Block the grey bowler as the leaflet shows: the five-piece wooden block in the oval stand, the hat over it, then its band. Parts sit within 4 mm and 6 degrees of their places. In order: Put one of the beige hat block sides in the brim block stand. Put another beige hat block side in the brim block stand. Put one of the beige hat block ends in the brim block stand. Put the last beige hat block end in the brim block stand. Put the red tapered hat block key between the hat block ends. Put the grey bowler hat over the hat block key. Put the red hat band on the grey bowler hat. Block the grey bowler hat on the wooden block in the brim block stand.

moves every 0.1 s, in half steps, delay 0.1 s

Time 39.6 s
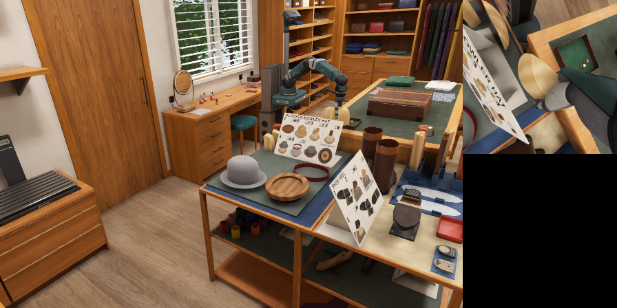C525 R666663727483580442523560576057t513547622i522616620m504621623e640590816

hold
hold
hold
R503496520
R508492541
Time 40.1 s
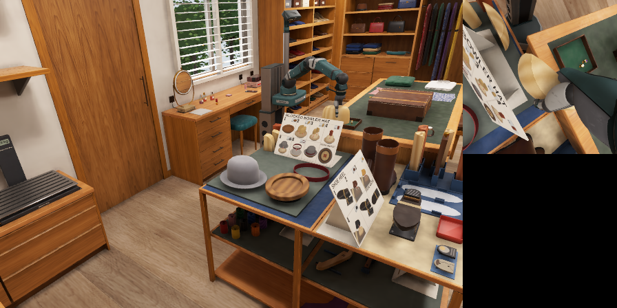C525 R666662727482580442523560576057t513547622i522616620m504621623e640590816

R513484565
R516482584
R520480598
R521478606
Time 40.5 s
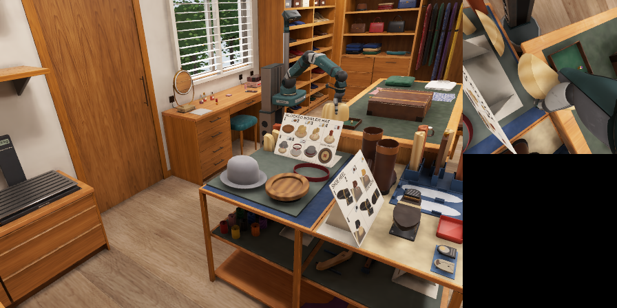C525 R668660739483580442524561576057t513547622i522616620m504621623e640578826

R523476607
R521478608
R521478608503502500500
R523478607
